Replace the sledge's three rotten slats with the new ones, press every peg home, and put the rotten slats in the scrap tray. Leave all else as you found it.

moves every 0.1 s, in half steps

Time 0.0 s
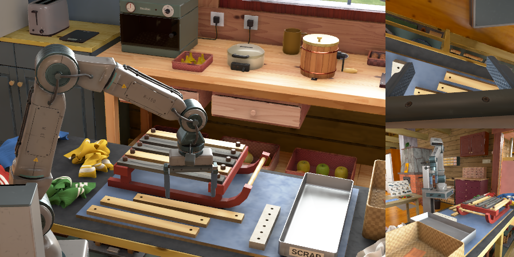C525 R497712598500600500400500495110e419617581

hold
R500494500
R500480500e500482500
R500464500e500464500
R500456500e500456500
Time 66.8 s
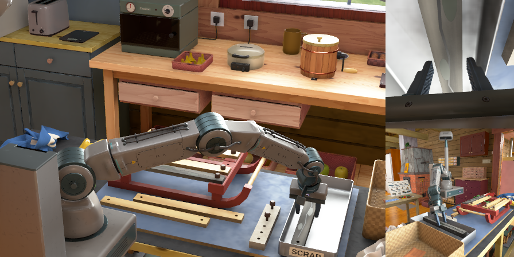C525 R593766664511595529406500535050e510676620

R482416501498494498500
R466404504498488498500
R444410506495480497500
R426426506491474496500
R410446511491470496500e451408489
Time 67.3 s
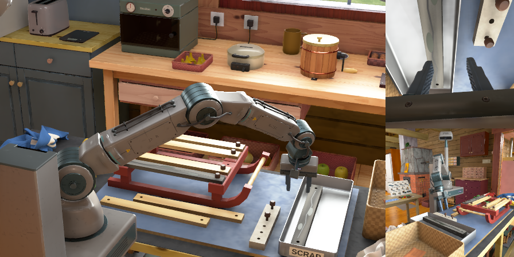C525 R581744665510596527402505521050e502652618

R403466512491468494500e451420489
R402482508489466494500
R400490509489464496500
R400496511491464498500
R400498511491466496500
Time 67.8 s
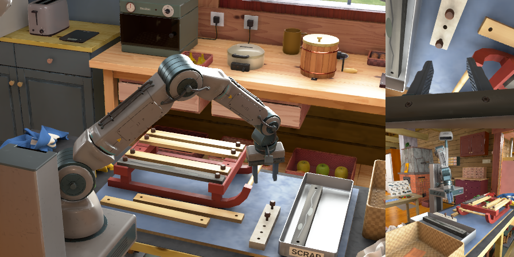C525 R554739668508598521401510489050e488633616

R400498509489466496500
R398498509489464498500
R400498509491464498500
R400498509491464498500
R398496509492464500500
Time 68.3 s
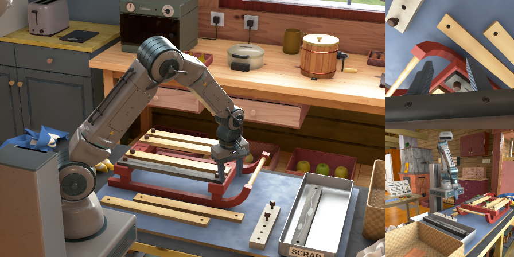C525 R527738670506599514411512456050e475622617

R398496511492464500500
R400498509492464500500
R398498509490464500500
R398498509490464500500
R398500511492464501500
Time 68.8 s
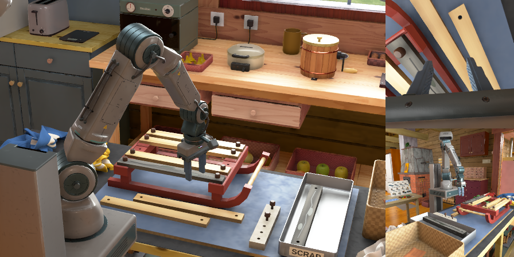C525 R499738672503600507431508428050e463614620

R398510509492464501500
R398524509492464501500
R406546509494468501500
R420568509494472503500
R444586504496480503500
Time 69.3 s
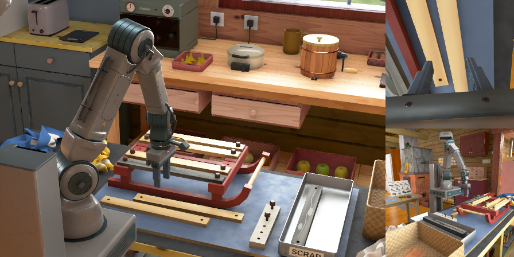C525 R473747675501600502457502410050e458615629

R464594503498486500500
R480580502498492500500
R492558501
R498530500
hold
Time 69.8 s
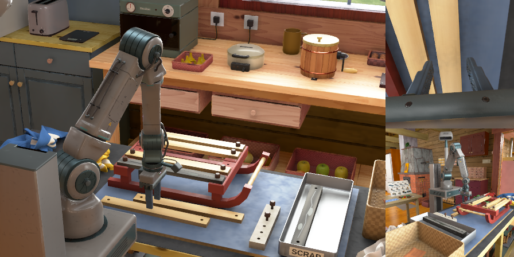C525 R468766675500600500464500407050e462625645

hold
hold
R502520498
R502538498
R500538500
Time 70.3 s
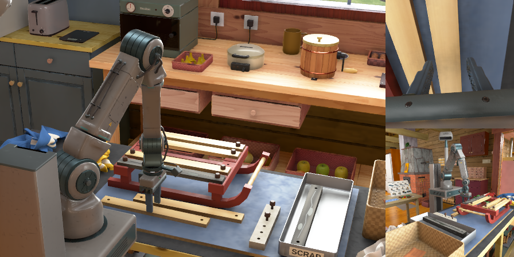C525 R468770675500600500463500407050e463627649

R500528500
R500516500
R500506500
hold
hold
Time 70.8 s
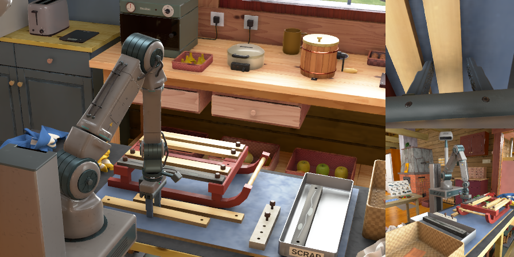C525 R468774675500600500463500407050e463630653

R500500500500500500460
R502500500500500500460
R500500500500500500461
R500500500
hold
hold
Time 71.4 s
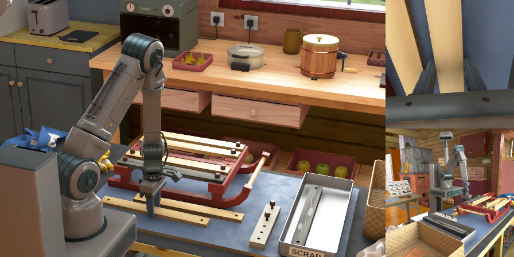C525 R468774675500600500463501407039e463630653

R500488500
R500474500
R500458500
R502442502
R506422509
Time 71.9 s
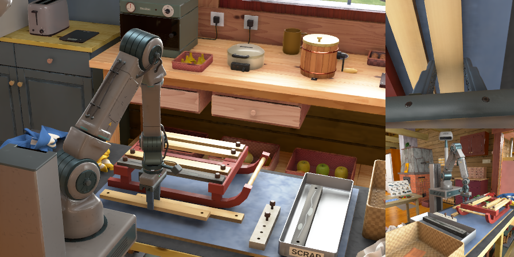C525 R468765675501600500463501407039e462624645

R507408517
R514406530
R519412545
R526426562
R532440573500498500500
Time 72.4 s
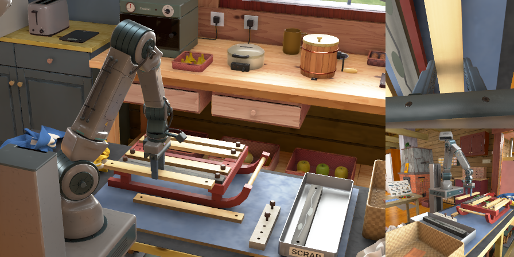C525 R472742685501600500463500407039e459616631

R536458583
R539472590
R540486594
R542496594
R542502594
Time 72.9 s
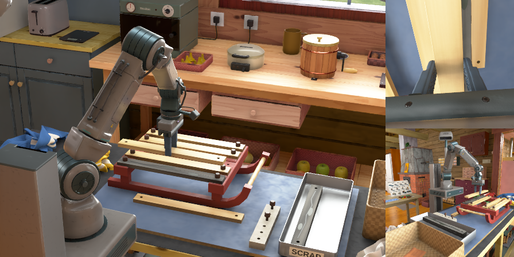C525 R483735710500600500464500407039e465624641

R542506592502498500500
R538522584
R534540571
R521548545
R508544519
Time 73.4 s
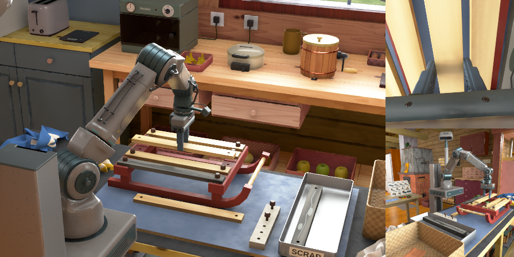C525 R492742730500600500465500406039e472640656

R500524502
R500508498
hold
hold
R500508500
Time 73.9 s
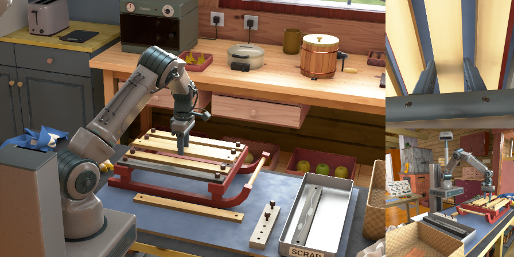C525 R492746730500600500465501406039e473642657

R498516500
R498518500
R500514500
R500508500
hold
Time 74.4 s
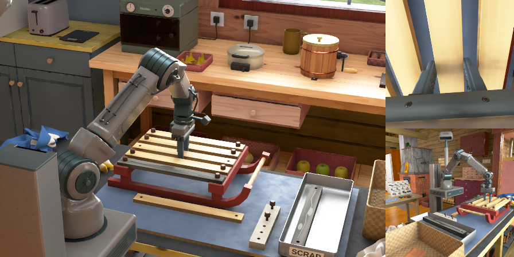C525 R492750730500600500465501406039e473644659

R498500500
hold
R498500500500500500513
hold
R500496500
R502472498
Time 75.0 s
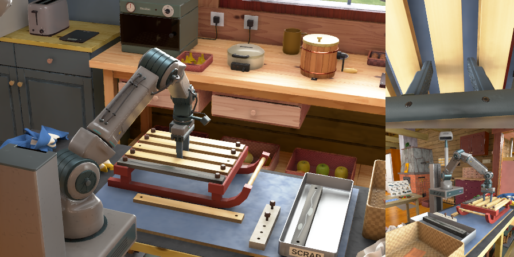C525 R491750730500600500465501406052e473644659

R506446491
R525446461
R548464428
R561480411
R560488407500500500484
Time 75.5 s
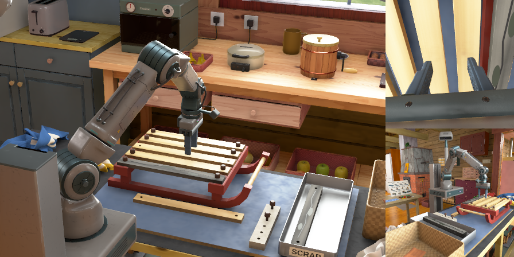C525 R500739717501600501465501406052e475634647

R558492408
R560492405
R560494407
R557496412
R542506433
